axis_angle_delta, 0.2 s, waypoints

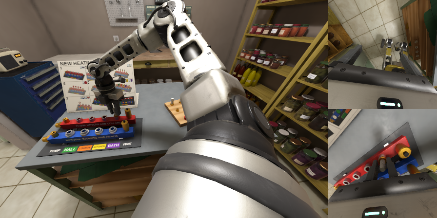R 479 -325 87, 0 0 -100, -98 -21 0, 25. L 306 264 318, 0 0 -100, 0 -100 0, 110. Base. Head -62 38. Camera 81 -76 427, 37 -69 -62, -88 -47 0

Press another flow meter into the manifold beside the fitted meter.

right position: 0.0 0.0 1.7
left position: 0.0 0.0 0.0
base: 0.0 0.0 0.0
